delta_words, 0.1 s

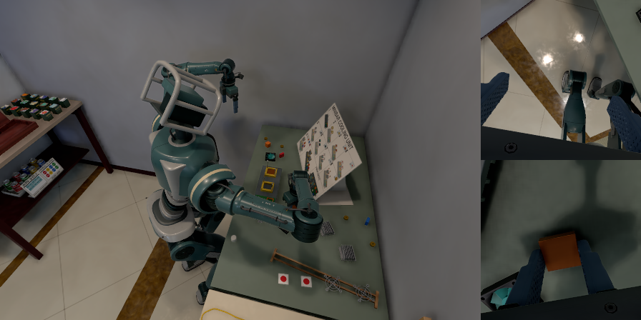R 223 991 702, 0 100 -1, 90 0 43, 37. L -73 731 1177, 0 100 0, 51 0 -86, 110. Base. Camera 1011, -2 69 72, 100 2 0

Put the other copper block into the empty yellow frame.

R left 3 up 29 away 4 cw 1 close 10 L right 0 B500500500
